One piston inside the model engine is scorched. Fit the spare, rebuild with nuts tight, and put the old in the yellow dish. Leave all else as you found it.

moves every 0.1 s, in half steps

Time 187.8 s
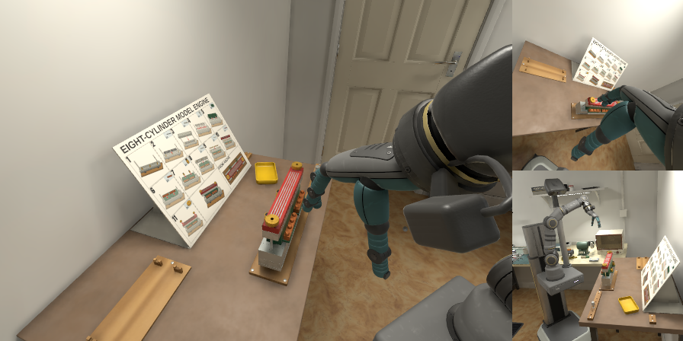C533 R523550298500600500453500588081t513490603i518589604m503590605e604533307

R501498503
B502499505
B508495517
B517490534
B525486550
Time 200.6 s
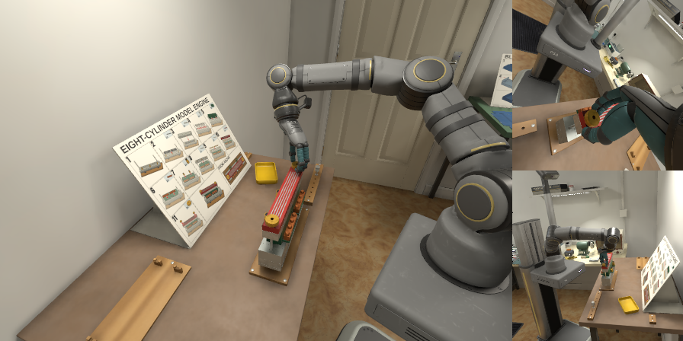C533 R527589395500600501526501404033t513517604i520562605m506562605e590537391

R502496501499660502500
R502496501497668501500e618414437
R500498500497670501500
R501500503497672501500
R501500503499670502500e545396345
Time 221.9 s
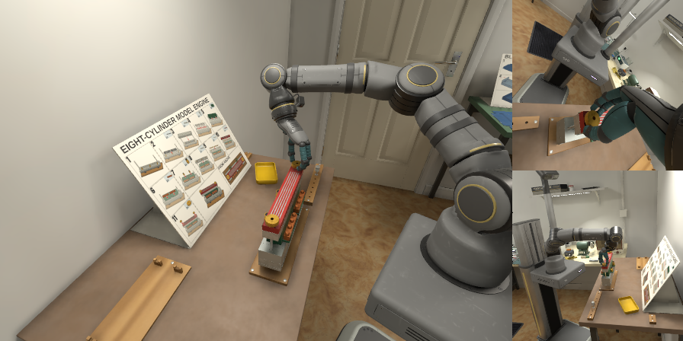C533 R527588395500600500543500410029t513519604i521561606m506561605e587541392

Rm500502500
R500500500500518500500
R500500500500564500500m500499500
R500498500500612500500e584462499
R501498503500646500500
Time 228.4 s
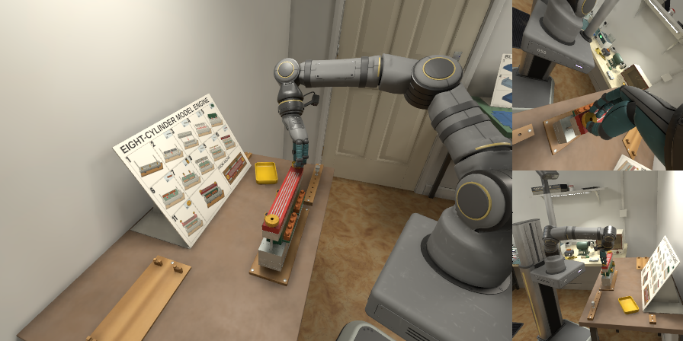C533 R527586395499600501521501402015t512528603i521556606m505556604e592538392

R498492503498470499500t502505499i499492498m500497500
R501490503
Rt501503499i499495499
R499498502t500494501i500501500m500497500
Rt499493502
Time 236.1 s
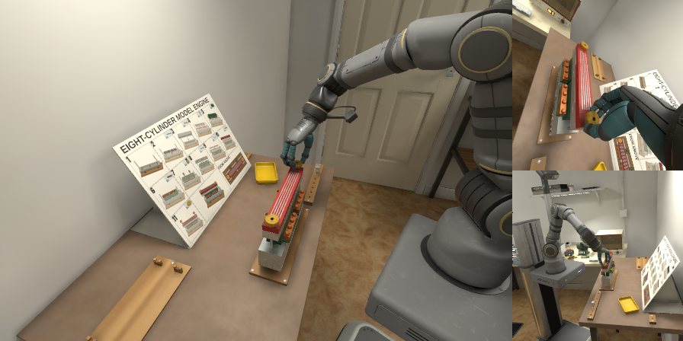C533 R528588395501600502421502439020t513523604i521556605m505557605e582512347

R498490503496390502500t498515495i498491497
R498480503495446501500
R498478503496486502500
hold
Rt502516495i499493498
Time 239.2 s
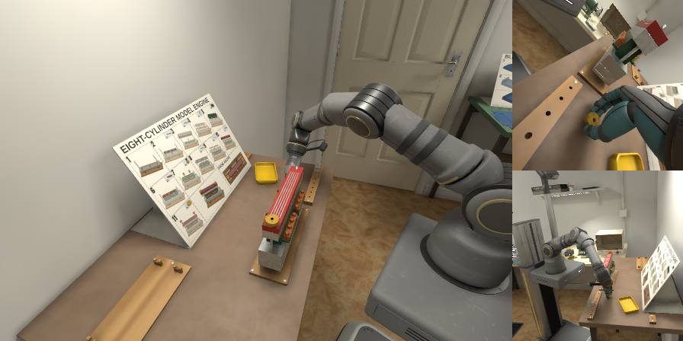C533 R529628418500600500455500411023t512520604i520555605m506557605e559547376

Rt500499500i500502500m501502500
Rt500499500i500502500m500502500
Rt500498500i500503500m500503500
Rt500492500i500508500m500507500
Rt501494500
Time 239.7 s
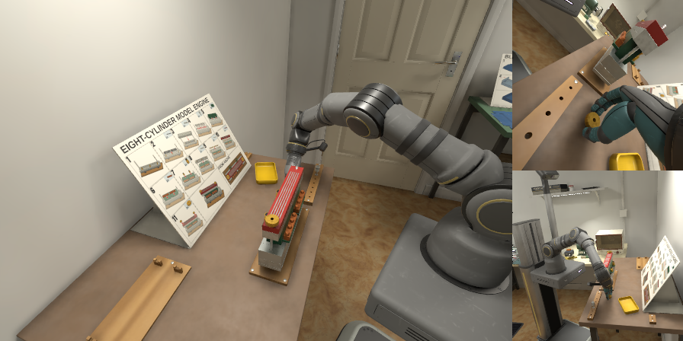C533 R529628418500600500455500411034t512515604i520562605m506563605e559547376

Rm499504500
Ri500502500
hold
Ri500501500
R500488500
R500468500
R500436500500506500500
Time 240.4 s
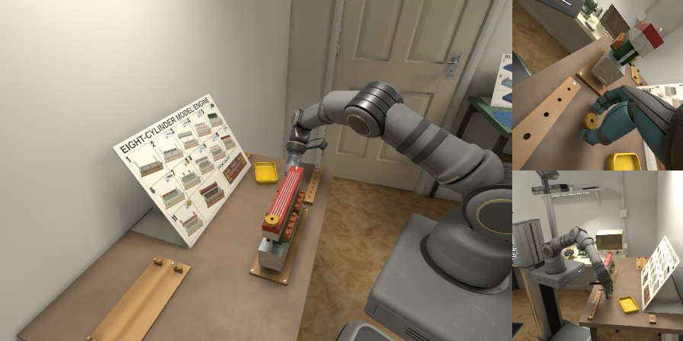C533 R529625418500600500455500411040t513513604i520565605m505565606e560546376

R500402500500518500500
R502376501500530500500e524430468
R502360501499542502500e528422461
R501354498497548501500
R499350497497554501500
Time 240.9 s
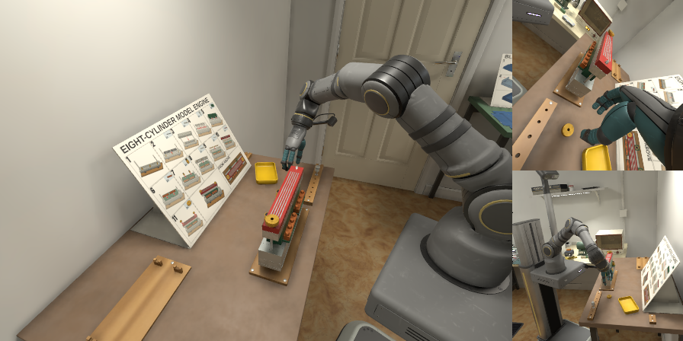C533 R529601418500600500436500423040t513513604i520565605m505565606e564533370

R496356484498566499500
R491366460500586500500
R483392430500604500500e590394372
R476428402500616500500
R475462388497620501500t500501500i500499500
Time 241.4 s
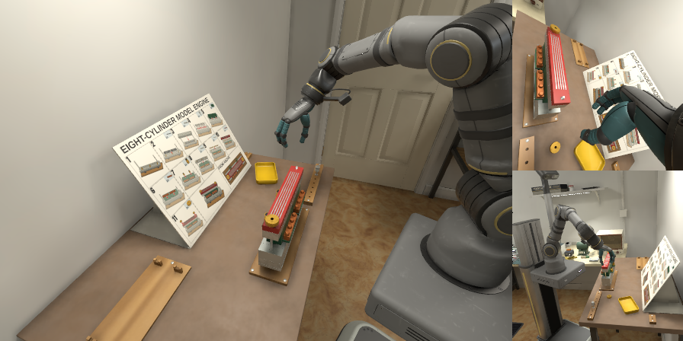C533 R526579408502600502403502474040t513513604i520565605m505565606e577514350

R477490389496612500500
R476502395496602502500e688468492
R469502403500592504500e637488500
R466492408503588506500e582496479
R466486408505586508500e539498458
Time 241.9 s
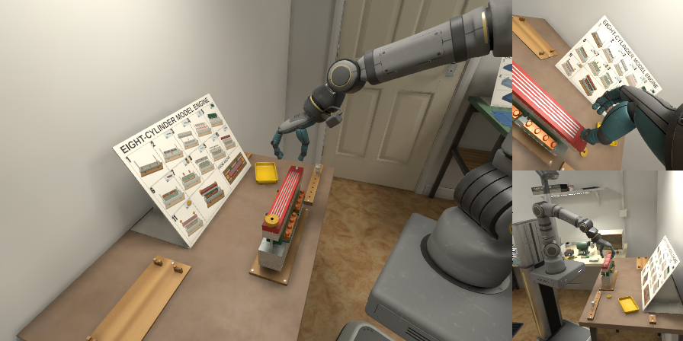C533 R522579388503600499408503540039t513514604i520565605m505565606e608507343

R470490408504588505500m500499500e509498450
R471498407502594504500e484498456
R471504404502602501500
R470506401503614502500
R468508397503626502500
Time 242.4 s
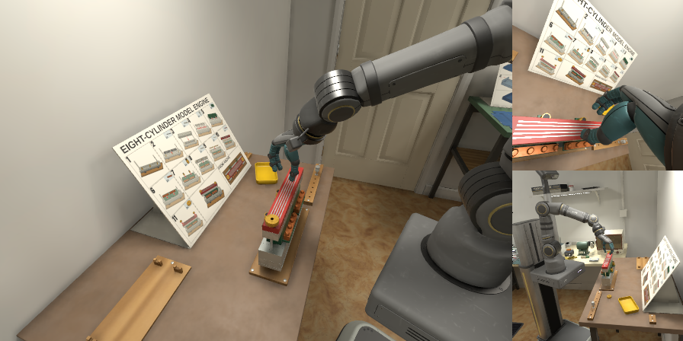C533 R516580369502600499451502587038t513514604i520565605m505565605e605506336

R468510397504634505500
R469514398502640504500
R472516398503640502500
R476520400501640498500
R481528414501618498500
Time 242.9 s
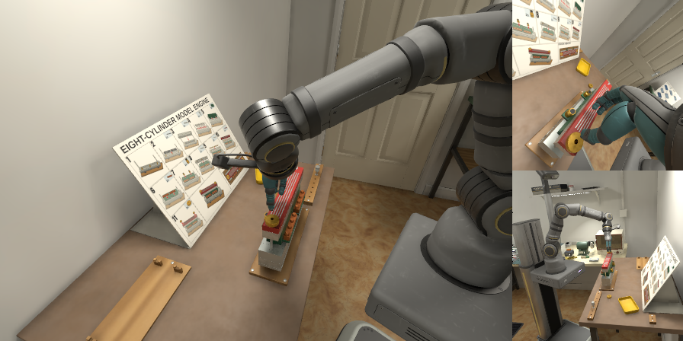C533 R510582350499600500539501592038t513514604i520565605m505564605e579512340

R488542442501582498500
R493542468501562498500t500502500m500499499
R498532487500564500500t500508499i500497500m500496499
R499516497498576499500t500504500i500496500m500495500
R500506500498588499500t500504500i500491500m500491500
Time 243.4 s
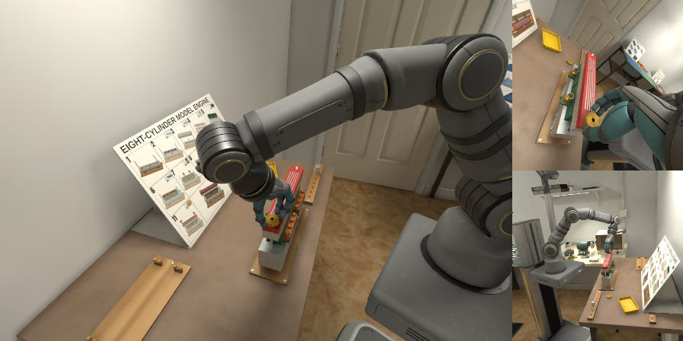C533 R509588344500600500579500562029t513519604i520561605m505560605e565521339

R501500503498578499500t500503500i500496500m500496500
R501500503500552500500i500496500m500495500
Rt500503500i500496500m500501500
Rt500501500i500499500m500499500
Rt501508498i500498499m500495498
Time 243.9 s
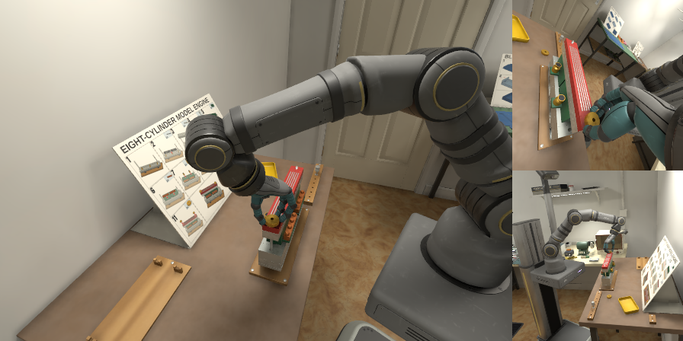C533 R509588344500600500593500537023t513521604i520556605m505558605e561524341

Rt501511497i499496498m500493497
Ri499496499
R502498501500474500500t501510498i499495499m500493498
R502498501500426500500
R502498501500380500500
R501498503500350500500
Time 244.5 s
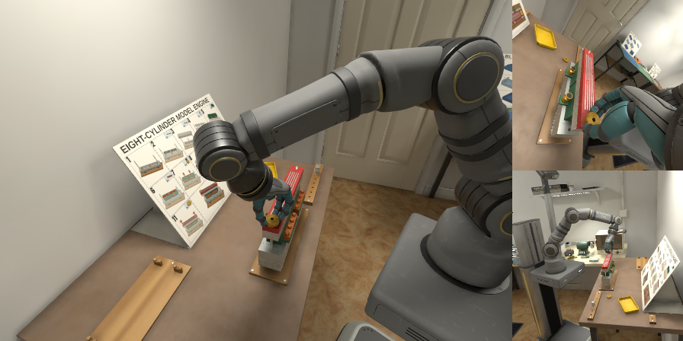C533 R509589344500600500579500561021t514522604i520555605m505556605e564521339

R501498503500338500500t499512497
R501498503500332500500t499514496i500495499m500493498
R501498503500330500500t499516496i499494499m500492498
R501498503503330499500t500517495m499492497
R502500504503334499500
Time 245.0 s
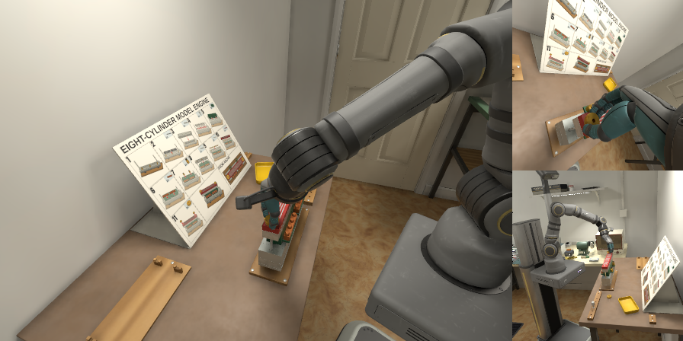C533 R508588344500600499482501598021t514521604i519554605m505555605e586509337

R503500502502342501500
R505500503500354500500
R502500504499374502500
R501498505501394503500t497516495i500493498
R500498507500408504500
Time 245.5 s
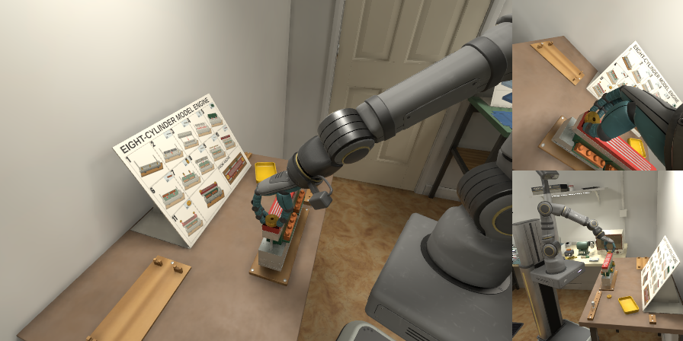C533 R509589343502600500410502543020t515523604i520556605m504556605e603506336

R500498507501416503500
R499500509499418502500
R498500508499418502500
R498500508497418501500t497514496
R497498505497412501500
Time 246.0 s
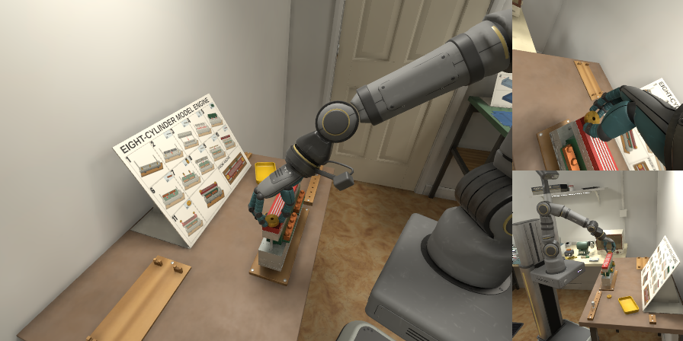C533 R509589344501600501402502483020t515523604i521556605m504557605e603506339

R497498505497392501500
R497498505496368502500
R495498504496348502500
R495498504495338501500e366540511
R495498504495332501500
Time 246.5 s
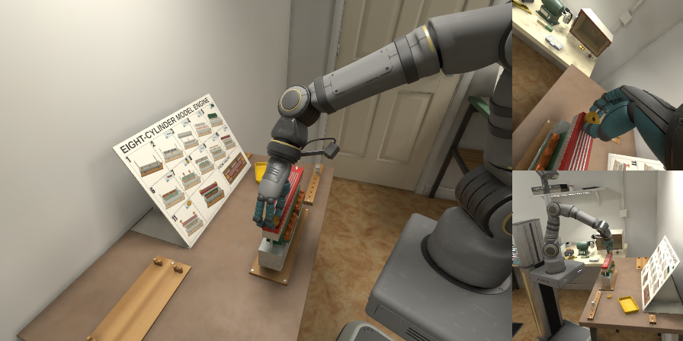C533 R509588344500600502452502412021t514523604i521555605m504557605e588509341

R497500505496330500500
R497500505497330498500
R498500503497330498500
R496500502498332496500t496515495m501491497
R496500502498340496500t497511497i499495499m501493498e427560482
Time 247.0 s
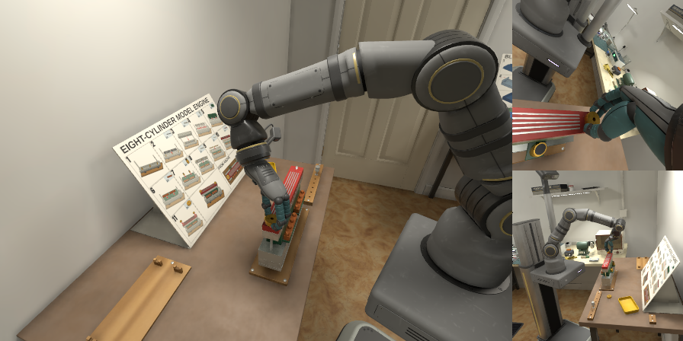C533 R509588344499600501559501419021t513523604i521555605m505557605e566520343

R496498502499380497500t499504499i500498499m500497499
R497498501499428497500t501499500i500501500m499500500
Rt501499500i500501500m499501500
Rt500498500i500502500m499501500
Rt500497500i500502500m500502500
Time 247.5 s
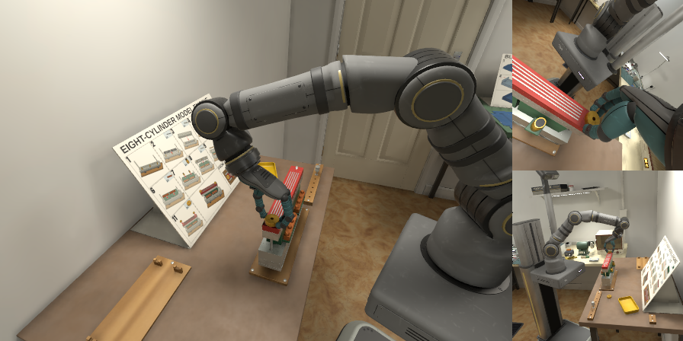C533 R509588344500600500587500450025t514521604i521558605m504559606e560526341

R502500501500498500500t500495500i500505500m500504499
Rt499496500i499504500
Rm501502500
R501498503500508500500
R501498503500550500500
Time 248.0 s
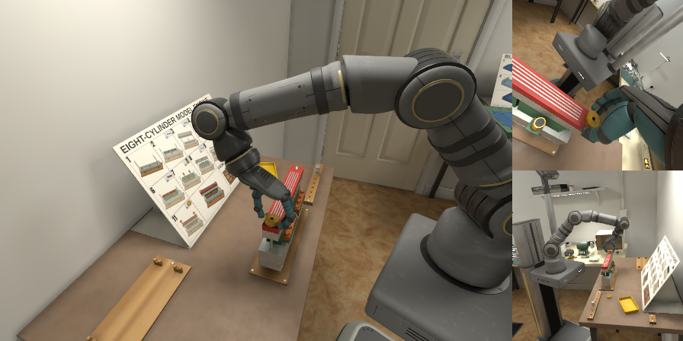C533 R509588344500600500587500450033t513517604i520562605m505563605e560526340

R501498503500598500500
R501498503500638500500
R501498503498658499500
R501498503497668501500
R499498502497670501500
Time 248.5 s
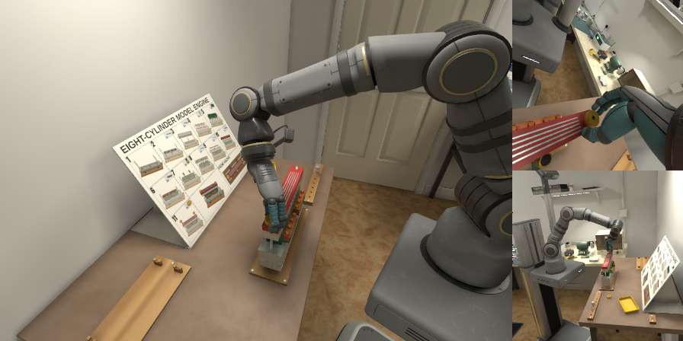C533 R509589344500600501513501401033t513517604i520562605m505563605e569518343

R501496503497672501500
R502496501497670501500
R503498502497670501500
R503498502499666502500
R502500504499646502500
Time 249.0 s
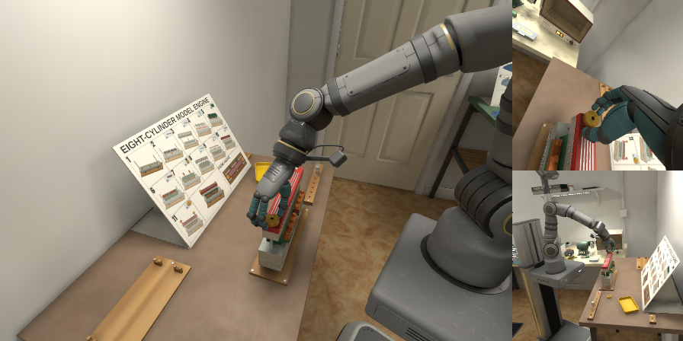C533 R509589344502600501416502445033t513517604i520562605m505563605e593508340

R501498503501620503500
R500496500501600503500
R498496499501590503500
R498496499500586504500
R498496499500584504500
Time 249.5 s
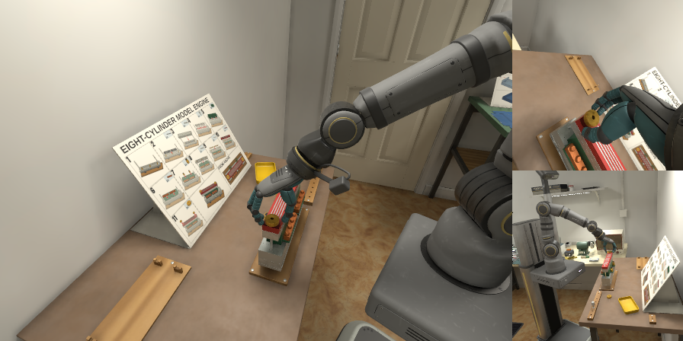C533 R509589344502600500400502503033t513517604i520562605m505563605e604506338

R497496501501582503500
R496498502501584503500
R495498504501602503500
R495496504501624503500
R497496505502646504500
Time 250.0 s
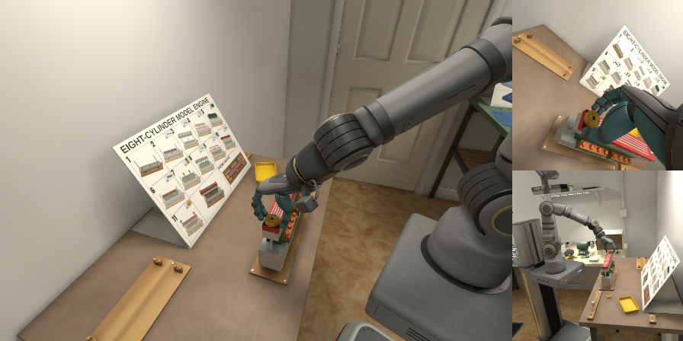C533 R509589344502600499426502567033t513517604i520562605m505563605e601506336

R497494505502660504500
R498496503503666502500e370534507
R499498502504670500500
R502500501504670498500
R503500499502670497500t500501500i500499500m500499500
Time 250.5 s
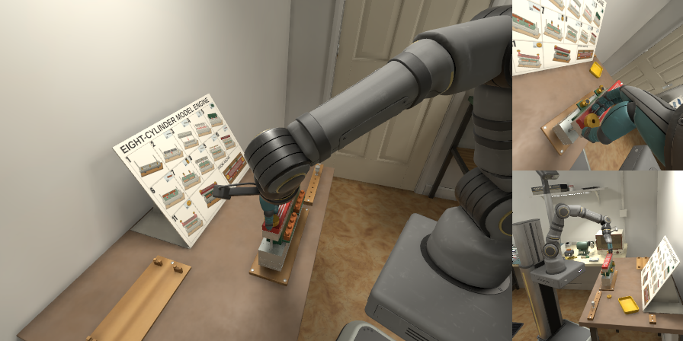C533 R508588344499600499526501597033t513517604i520562605m505563605e578512338

R504500500502670497500t500505500i500495500m500495500
R504500500499668497500
R502500501499634497500i500495500m500495500
R502500501499584497500t500499500i500495500m500495500
Rt500503499i500499499m500498499
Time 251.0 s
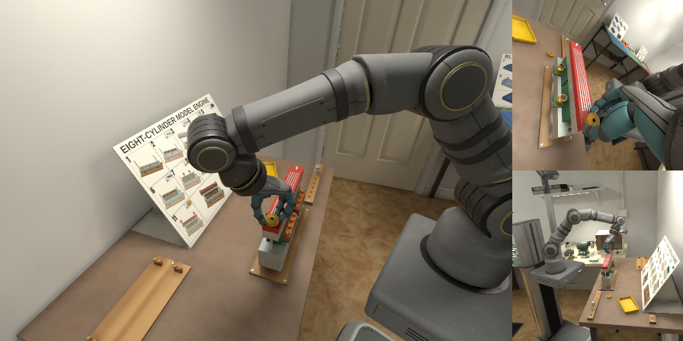C533 R509588344499600500591500542024t513520604i520556605m506558606e562523339

Rt501510498i499497499m500495498
R500500500t501516496i499495498m499493497
R500500500500502500500t501514496i499494498
Rt501514496i499493498m500492497
hold
R502498501500498500500
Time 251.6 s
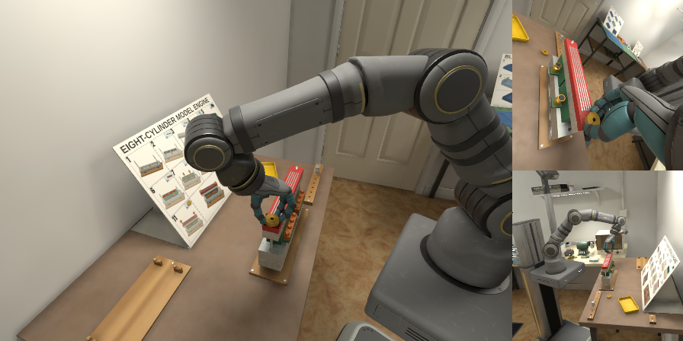C533 R509588344500600500593500537021t513523604i520555605m506557605e561524339

R502498501500464500500
R502500501500416500500
R502500501500372500500
R501498503500346500500
R501498503500334500500
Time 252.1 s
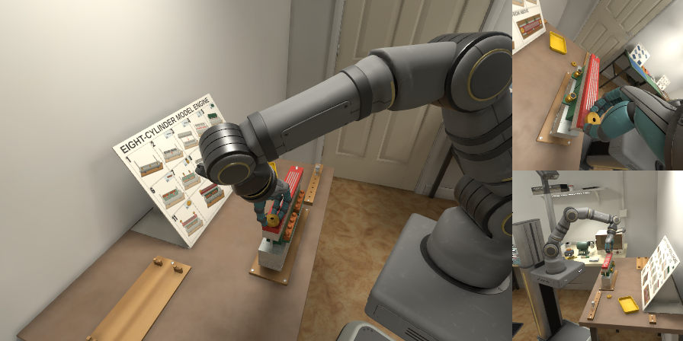C533 R508588344499600500562501578021t515522604i520555604m506557605e568518337

R501498503500330500500
R502498504503330499500t498514496
R502498504503330499500
R502500504503332499500
R504500505500334500500
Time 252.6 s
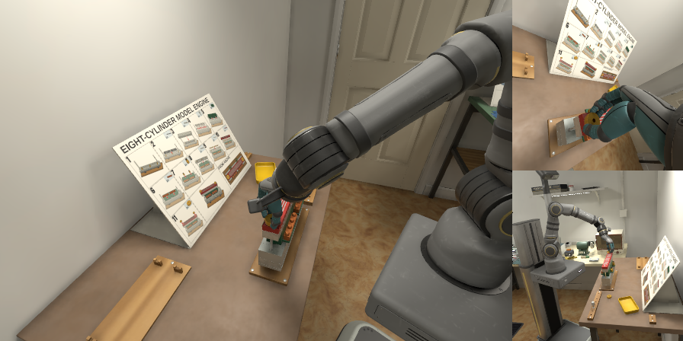C533 R508588344500600499457501590021t514522604i520554604m506556605e592508336

R504500505502350501500
R504498505501374503500
R503498506500396504500
R500498507500410504500
R500498507501416503500
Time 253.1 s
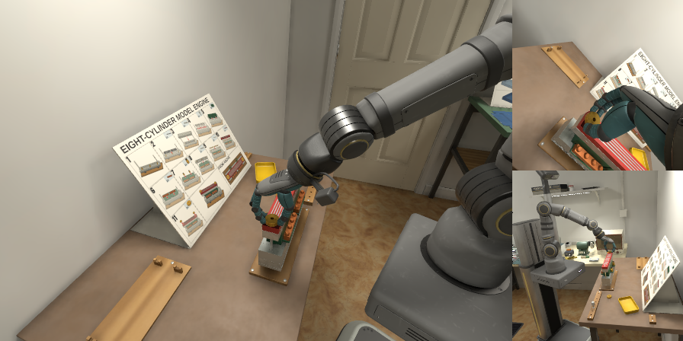C533 R509588343502600499404502527021t514523604i520555605m506557605e605506336

R499500509501418503500
R499500509499418502500
R498500508499416502500t497513496
R499498506499404502500
R499498506498380503500
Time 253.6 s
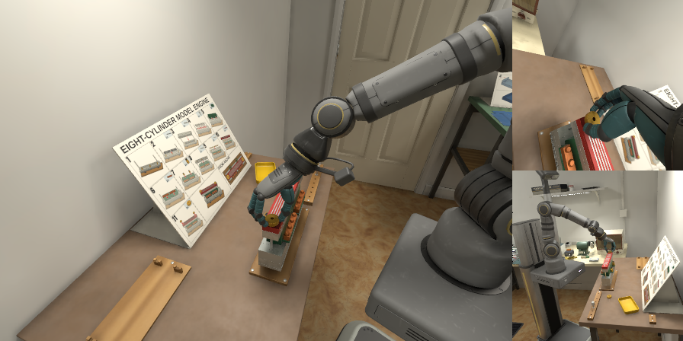C533 R509588344502600501404502472021t514523604i520556605m506557605e602507339

R496498507496358502500
R496498507496342502500
R496498507496336502500e361544507
R496500507496332502500
R497500505497330501500
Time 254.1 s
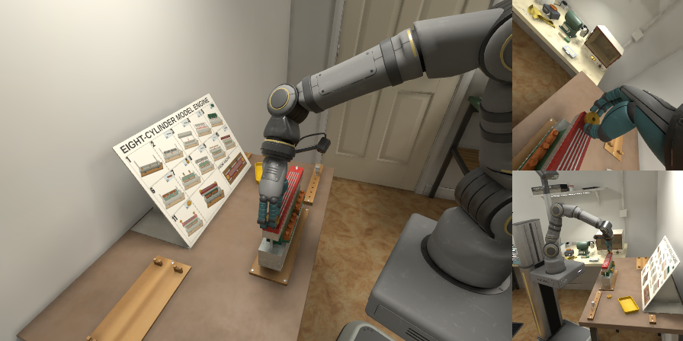C533 R509588344500600502460502408021t514523604i520556605m506557605e580512341

R497500505497330498500
R497500505497330498500
R496500502499332497500
R496500502499354497500t498508498i500496499m500496499
R496498502499400497500t500501500i500499500m500499500
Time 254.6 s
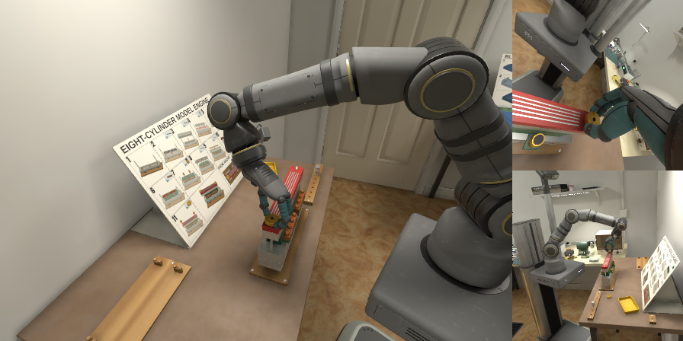C533 R509588344499600501572501431021t514523604i520556605m506557605e562524341

R497498501499444497500t500499500i500501500m500501500
Rt500498500i500502500m500501500
Rt499498500i500502500m500502500
Rt499497500i500502500m500502500
Ri499502500m500503500
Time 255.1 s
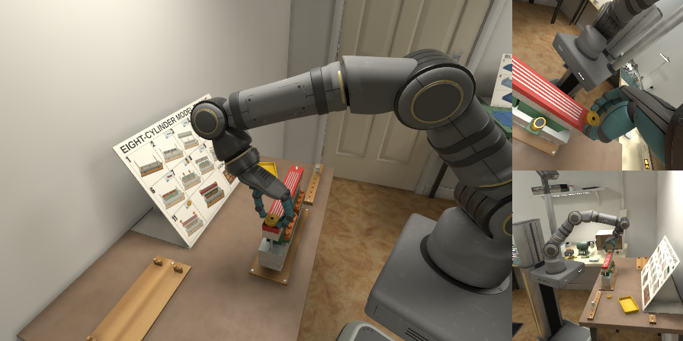C533 R509588344500600500587500451027t514520604i521559605m506560605e559526340

Rt500498500
Rt500498500i500502500
hold
Rt499498501
R502498504
Ri500501500
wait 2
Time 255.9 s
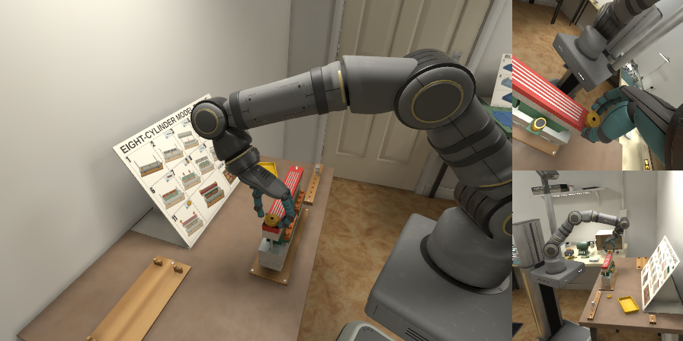C533 R509588344500600500587500451034t513516605i520562605m506562605e559526340

hold
R501500503499550502500e512488503
R501500503499600502500
R501498503499642502500
R501498503500660500500
